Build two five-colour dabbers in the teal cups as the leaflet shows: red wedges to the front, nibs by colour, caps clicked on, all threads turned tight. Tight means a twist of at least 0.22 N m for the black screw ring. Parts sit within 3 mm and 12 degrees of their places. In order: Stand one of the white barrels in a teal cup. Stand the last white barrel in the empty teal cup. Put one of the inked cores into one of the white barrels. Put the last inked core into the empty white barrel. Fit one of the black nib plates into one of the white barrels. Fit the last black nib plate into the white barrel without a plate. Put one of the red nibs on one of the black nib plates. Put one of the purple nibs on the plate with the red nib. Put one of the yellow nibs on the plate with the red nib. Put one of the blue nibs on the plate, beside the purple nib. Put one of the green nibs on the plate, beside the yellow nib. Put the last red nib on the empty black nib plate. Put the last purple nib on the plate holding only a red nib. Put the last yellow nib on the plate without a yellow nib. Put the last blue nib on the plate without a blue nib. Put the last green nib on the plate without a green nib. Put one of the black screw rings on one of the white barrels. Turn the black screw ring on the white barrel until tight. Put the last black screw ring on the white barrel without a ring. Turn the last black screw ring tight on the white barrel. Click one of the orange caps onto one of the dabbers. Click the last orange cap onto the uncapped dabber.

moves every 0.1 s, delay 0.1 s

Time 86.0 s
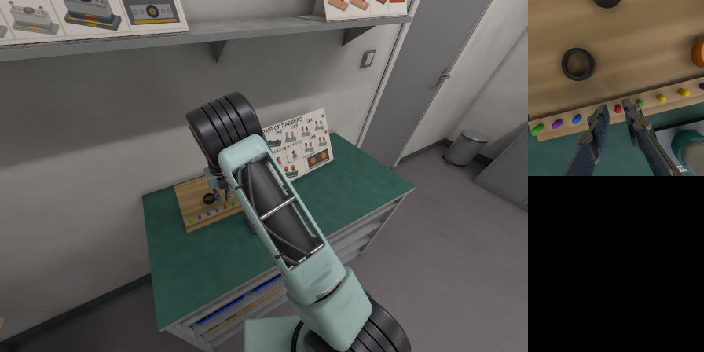C543 R460665387496600508588500547024e487540317

hold
R501500500500500500500
R501502500
R501510499500499500500
R501516499
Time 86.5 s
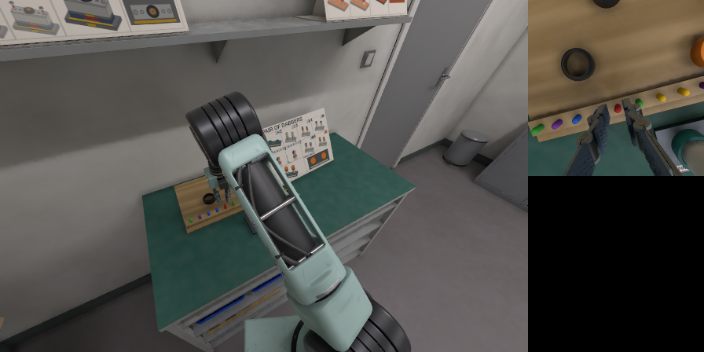C543 R460666387496600508589500546024e487540317

R501517500
R500513500
R500507500
hold
hold
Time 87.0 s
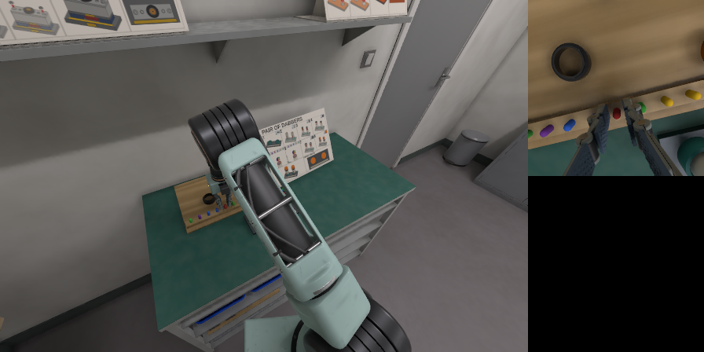C543 R460673386496600508588500547024e486544320

hold
R500500500500500500485
hold
hold
hold
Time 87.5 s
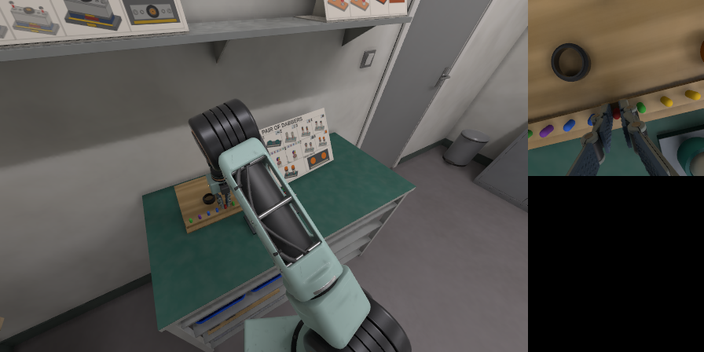C543 R460672386496600508588500547011e486544320

R500500500500500499496
hold
R500498500500500500500
R500490500
R501481499
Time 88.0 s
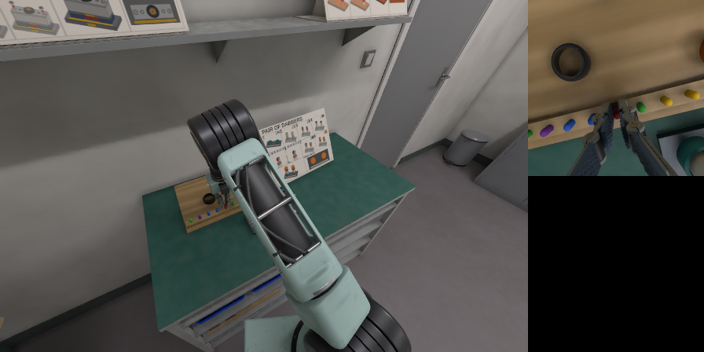C543 R460672386496600508588500547011e486544319

R506472497
R514468495500502500500
R525465491500503500500e514472482
R535464487499504500500
R541466484499505499500
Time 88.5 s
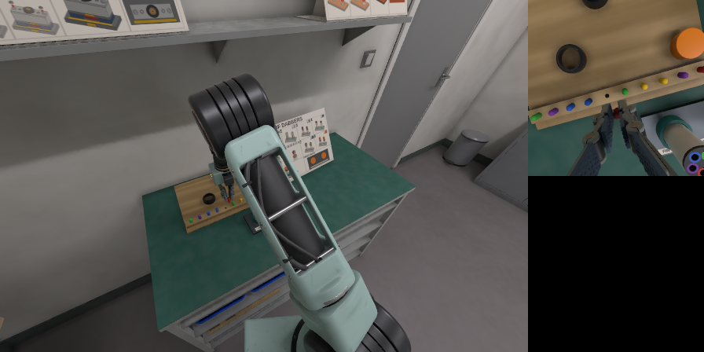C543 R468655383496600509590500544011e491532313

R544471484499506499500
R545475484499506499500
R542480485499505499500
R537487487499505499500
R529493489499504499500
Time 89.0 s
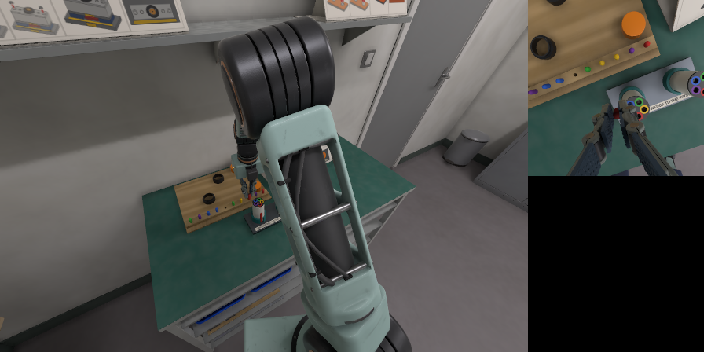C543 R491641375497600509594500535011e504517302

R520500493
R512505497500502500500
R505505499500501500500
hold
hold
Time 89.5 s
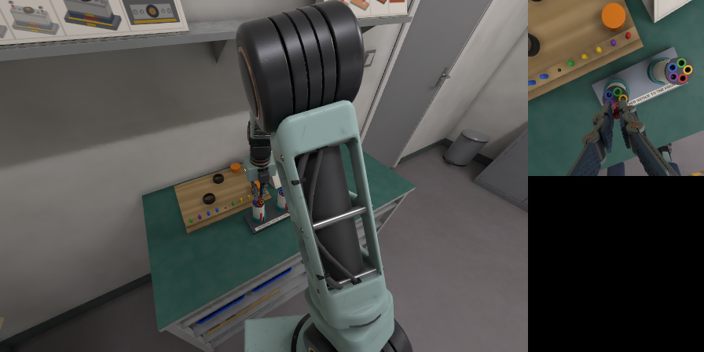C543 R498642372497600508595500532011e509515300

hold
R500503500
R501505500501500499500
R501506501
R500505501501500500500
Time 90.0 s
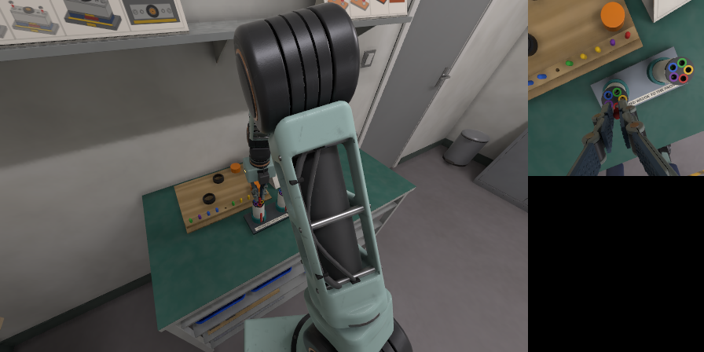C543 R499643372498600509595499532011e508515300

R500506500
R500506499
R500506500
R500506501
R500506500
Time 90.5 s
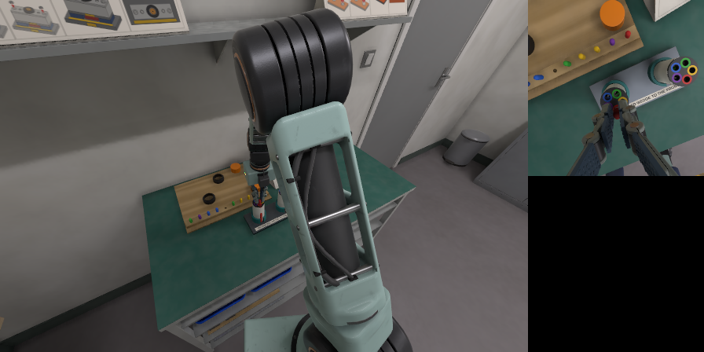C543 R499646372498600510595499532011e508516301

R500505500
R500505500
R500505500
hold
R500500500
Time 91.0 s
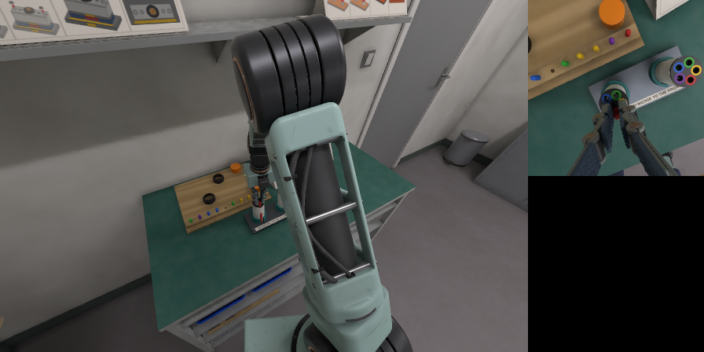C543 R499649372498600510595499532011e507517303

hold
hold
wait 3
R500500500500500500510
R500500500500500500506
hold
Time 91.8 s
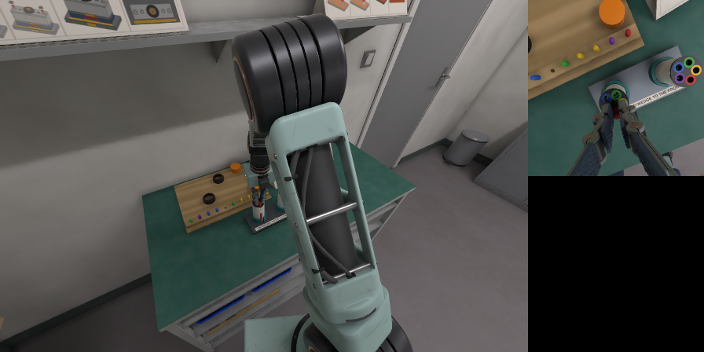C543 R499649372498600510595499532011e507517303

hold
hold
hold
R500497500
R500489500
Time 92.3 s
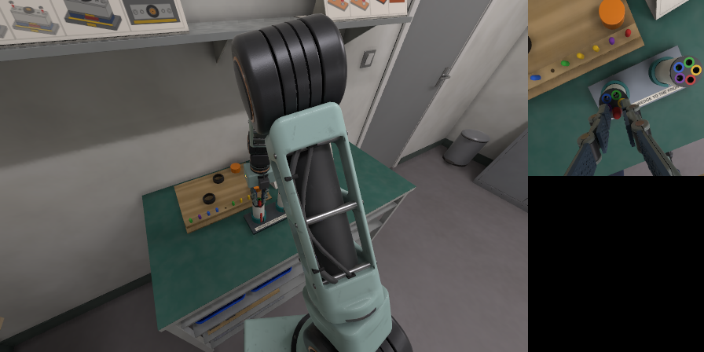C543 R499649372498600510595499532017e507517303

R499483500
R497482500
R491487500
R480495500500499500500
R468504500500497500507
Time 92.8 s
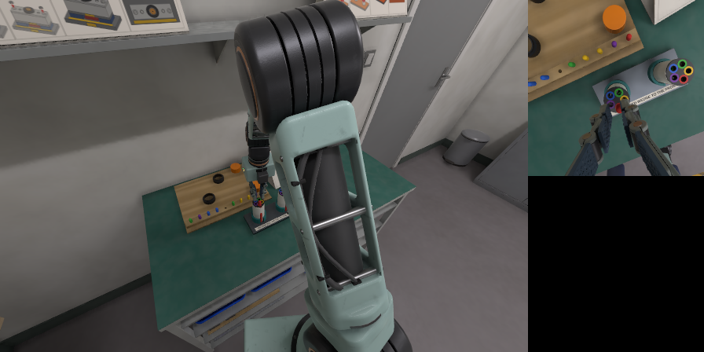C543 R497641372498600510595499532017e508514299

R456511500499496500500
R448515500499496500500
R445518500500496500500
R445520500500496501500
R445521500500496501500
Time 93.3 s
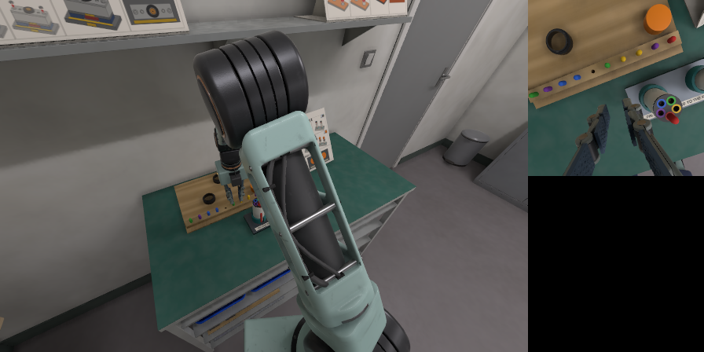C543 R473647372498600509593499538024e497521302

R446522500500496501500
R448523499500496501500e470526505
R452522500500497501500
R461519501501497501500
R469517500
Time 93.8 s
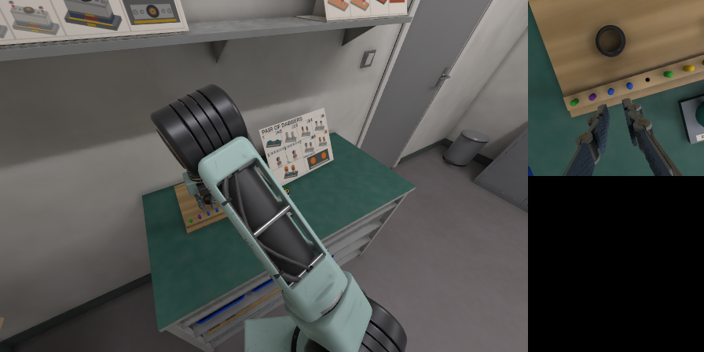C543 R445659373497600507590499544024e481535306

R479513500500499501500
R487510500500499501500
R495505501
hold
R500499500
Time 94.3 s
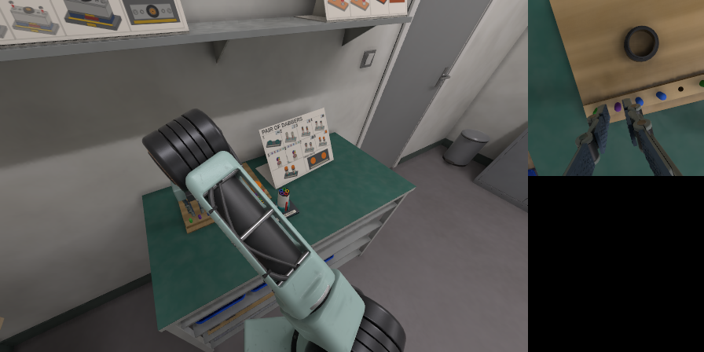C543 R435666373496600508589500546024e475543308

hold
R500502500
R501509501
R501515502
R501516502500499500500
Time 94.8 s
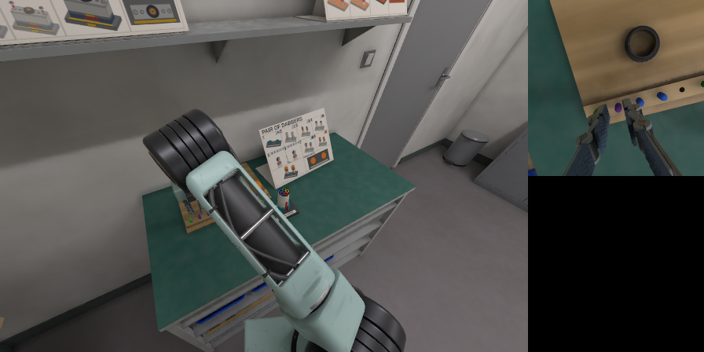C543 R435667373496600508589500547024e475543309

R500512501
R500506500
hold
hold
hold
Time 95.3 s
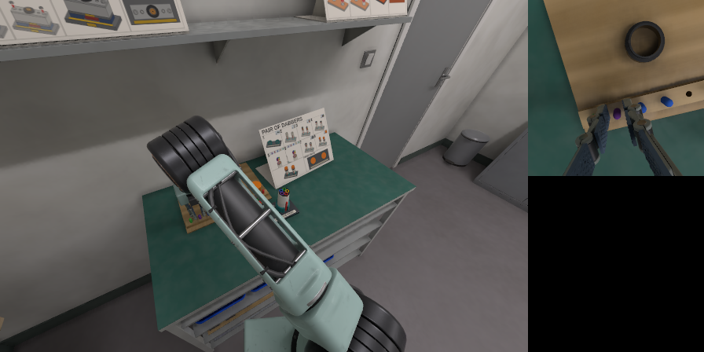C543 R435672373496600508588500547024e474546310

R500500500500500500484
hold
hold
hold
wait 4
R500497500500500500497
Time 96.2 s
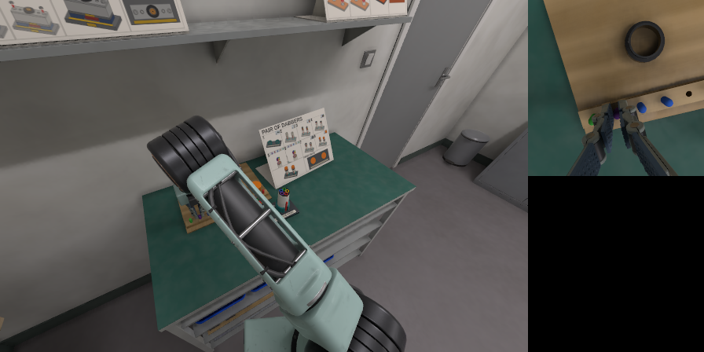C543 R435672373496600508588500547011e474546310

R500489500500500500497
R502481500500500500504
R509474500500499500500
R519472500500497500500
R533470500500495500500
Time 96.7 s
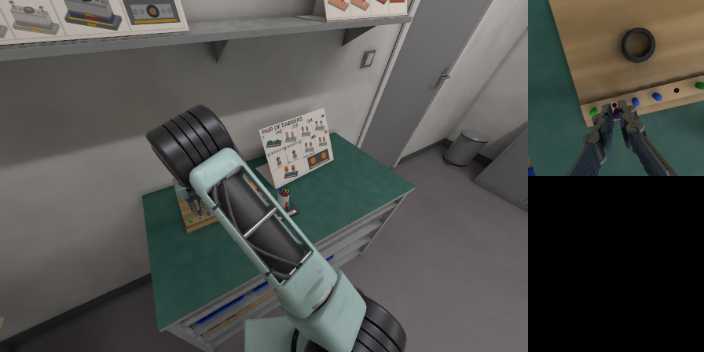C543 R438663373495600508587500548011e477541308

R543472500500493499500
R550474500500492499500
R554477500499491499500
R556479500499490499500
R555481500499491499500
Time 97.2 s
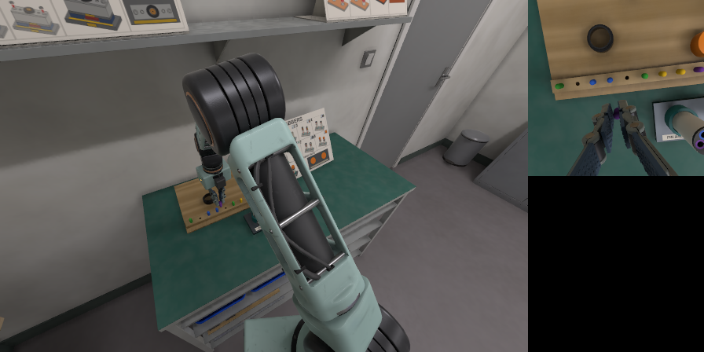C543 R462649373494600508580500561011e493525306

R553484500500491499500e529483493
R549487500500492499500e525487494
R542491500499493499500e521490496
R534494501499494500500
R524498501500496500500
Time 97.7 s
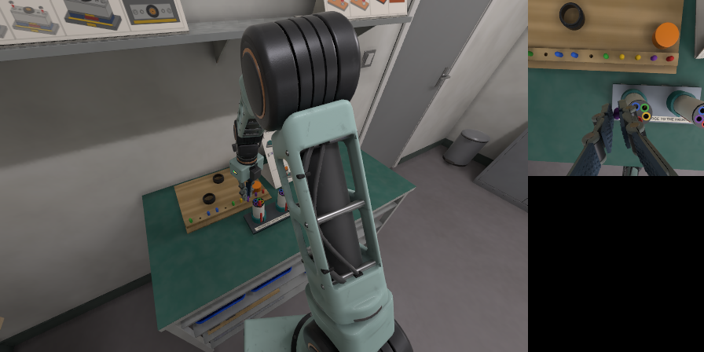C543 R488642373494600506569500572011e509516303

R515501500500498499500
R507501499500499499500
R502500500
hold
hold
R500501500
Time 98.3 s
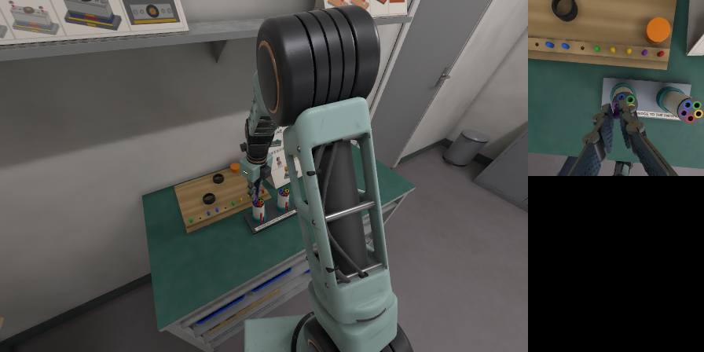C543 R494641373494600506567500574011e513515302

R500503501
R499505501499500501500
R499506501
R500506501
R500506500
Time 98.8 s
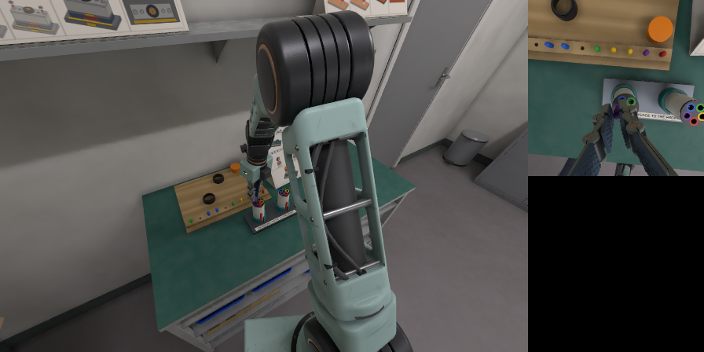C543 R494644373493600505567501574011e513516304

R500506500
R501506500
R501505500
R500505500
R500506500
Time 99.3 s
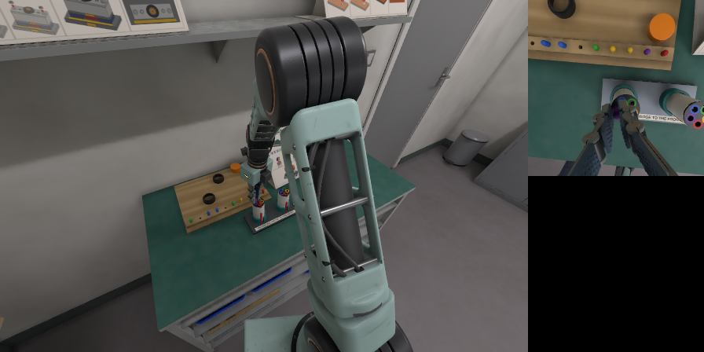C543 R494647373493600505567501574011e512517306

R500506500
R500505500
R500503500
R500500500
hold
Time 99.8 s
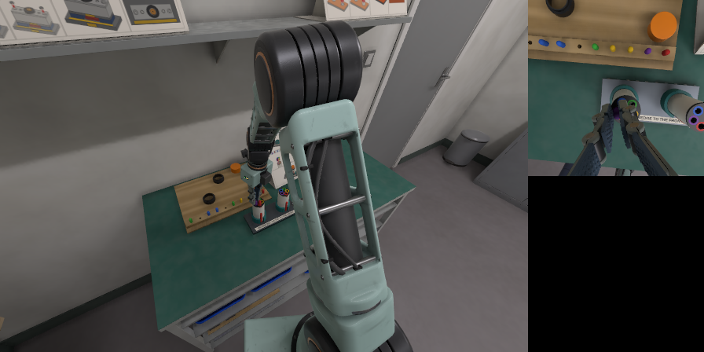C543 R494648373493600505567501574011e512518307

hold
hold
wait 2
R500500501500500500510
R500500501500500500506
hold
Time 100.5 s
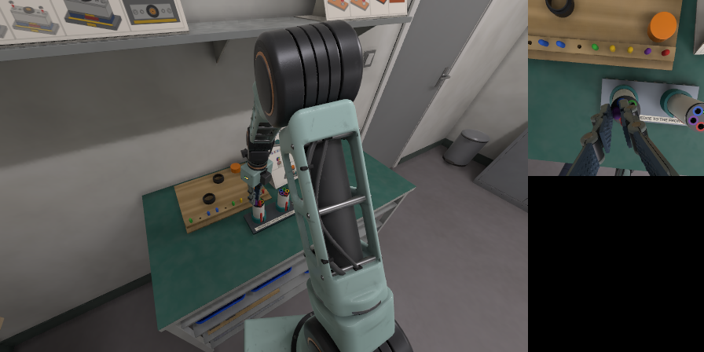C543 R494648373493600505567501574019e512518307

hold
R500496500
R500488500
R499483500
R498484501500501500500
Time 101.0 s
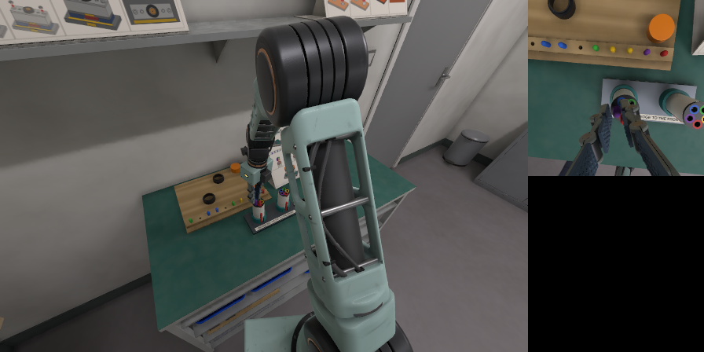C543 R494645373493600505567501574017e513517306

R495491506500503500507
R490500513500506500500
R483510521500509500500
R477519528500512500500
R475525532500514500500
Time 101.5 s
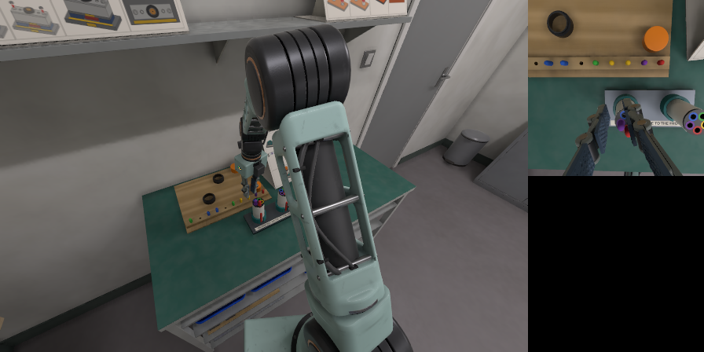C543 R488645380494600506575501567024e510519307

R474530532500515500500
R478532527501513500500
R484531521501509500500
R490527514501506500500
R495521508
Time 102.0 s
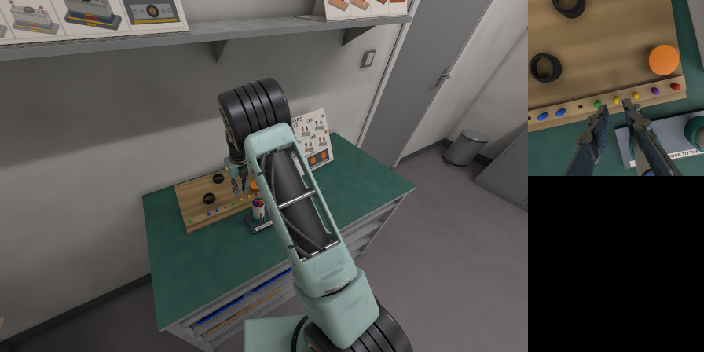C543 R478660394496600506587500549024e498536321

R497513503501501501500
R499505500
hold
R500500500501500500500
hold
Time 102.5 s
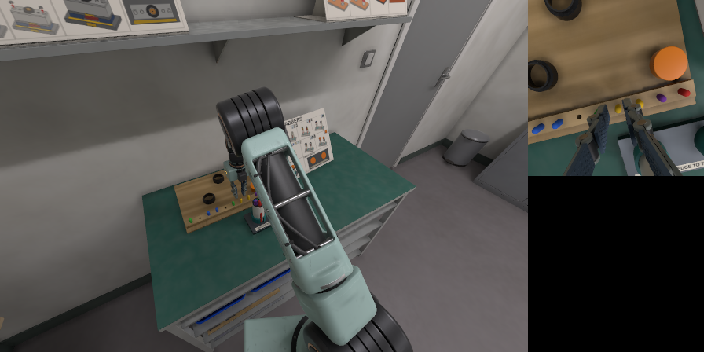C543 R476665396496600507588500547024e497540324

hold
R502508499
R502515499
R501518499
R500514500
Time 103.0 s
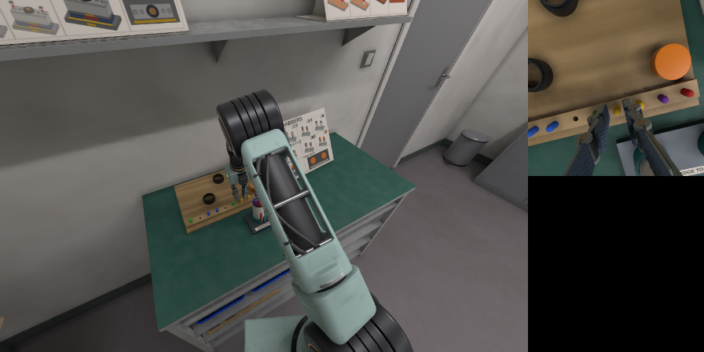C543 R477669395496600508588500547024e496541325

R500508500
hold
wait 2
R500500500500500500484
hold
hold
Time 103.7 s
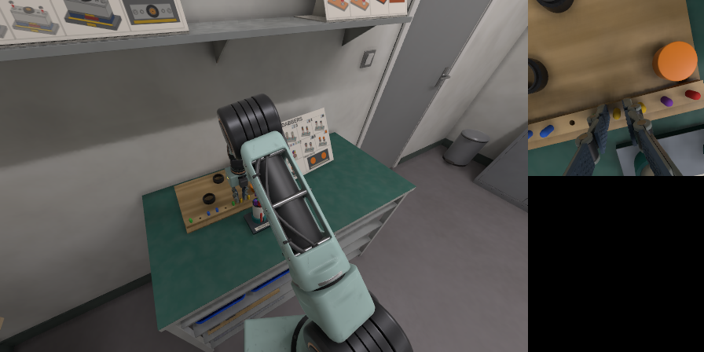C543 R477672395496600508588500547023e496544326

hold
hold
hold
R500494500500500500497
R500485500500500500497
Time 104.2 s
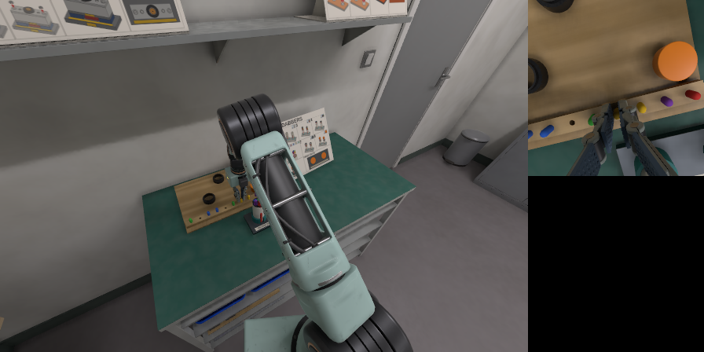C543 R477672395496600508588500547011e496544326

R503473497500503500504
R509463492500507500500e501476481
R518456486500514499500
R526453479499521499500
R533456474499527500500
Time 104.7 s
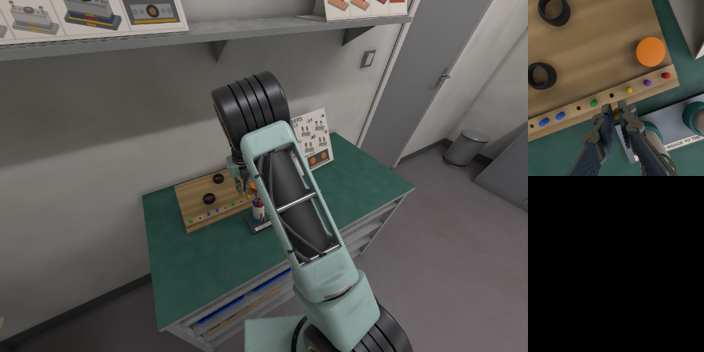C543 R482654391497600509595500533011e497533317

R536462472499529500500
R534473474498528500500
R528485478498524499500
R521498484499517499500
R513508490499510499500
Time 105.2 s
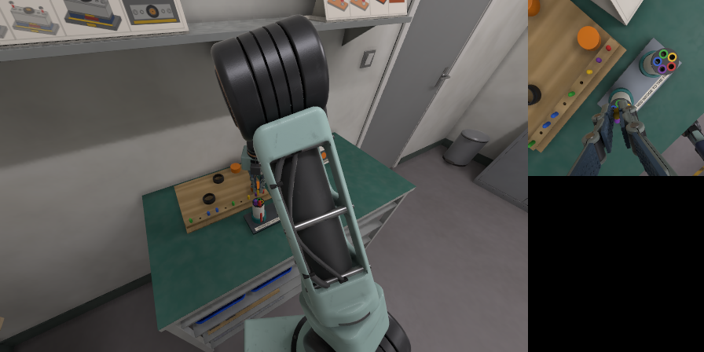C543 R499639378501600509599500486011e503517301

R506510495499505499500
R502506499
hold
hold
hold
R500502500501500501500
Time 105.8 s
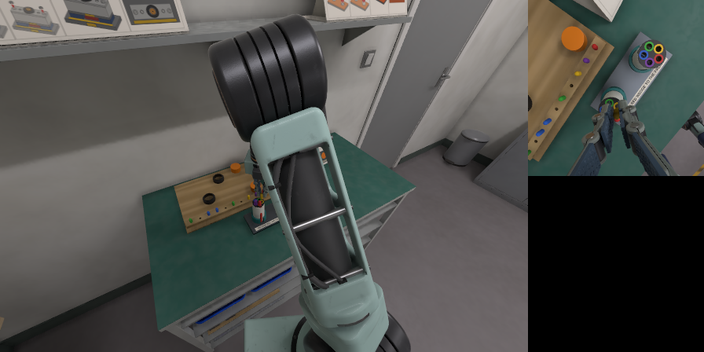C543 R501642376502600509598499479011e503517301

R501504500501500502500
R501506500501500502500
R501506501
R500506500
R500506500
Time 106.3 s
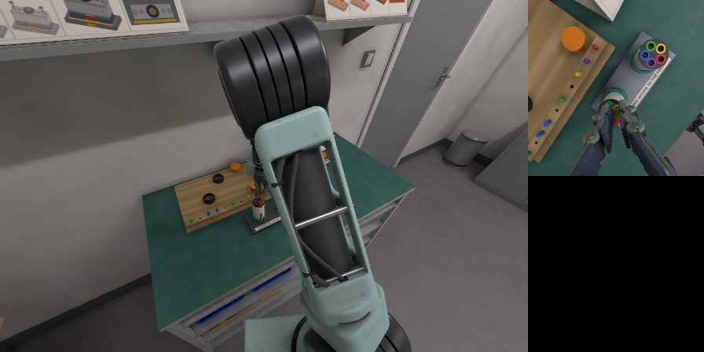C543 R502644376500599510598502479011e504517301

R500506500
R500505500
R500505500
R500506500
R500506500
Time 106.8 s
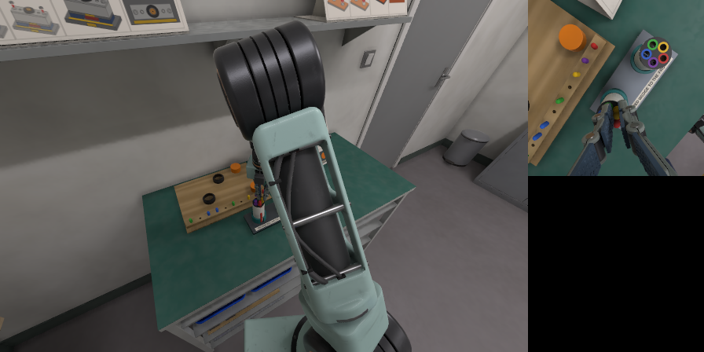C543 R502647376500599510598502479011e503519303

R500506500
hold
R500500500
hold
hold
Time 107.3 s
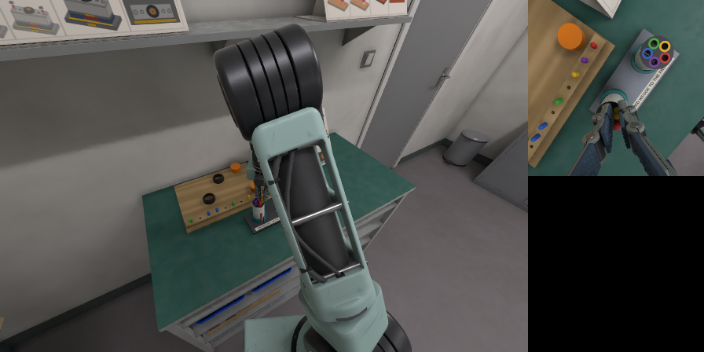C543 R502648376500600510598502479011e503519304

hold
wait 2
R500500500500500500510
R500500500500500500506
hold
hold
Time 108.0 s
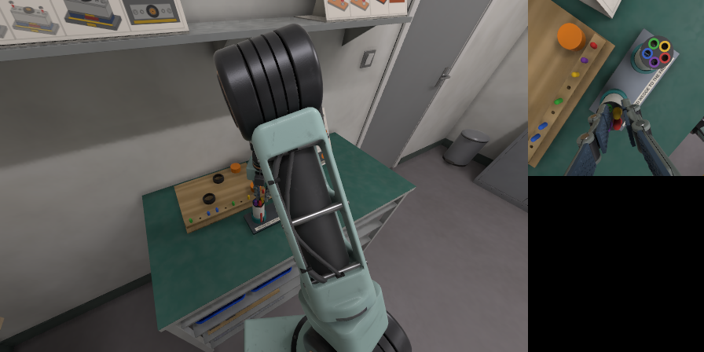C543 R502649376500600510598502479021e503519304

R500498500
R500489500
R499480500
R494478499500498500500
R487483500500495500507
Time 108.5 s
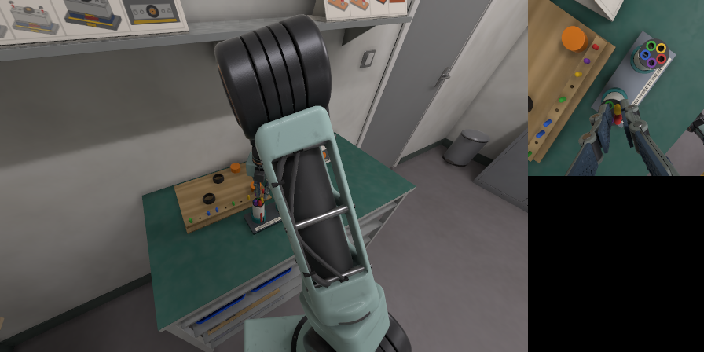C543 R501643376500599510598502479017e504517302

R473494501500491500500
R459504501499486499500
R448514500499482499500
R443520501500481500500
R442525501500481500500
